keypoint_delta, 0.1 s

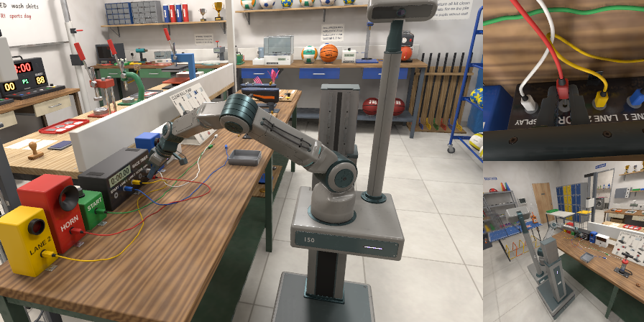R -383 557 1207, -53 83 16, -25 2 -97, 13. Base. Camera 618, -1 39 92, 100 4 0

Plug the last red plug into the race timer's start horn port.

R489500503497501488503500512 B500500500
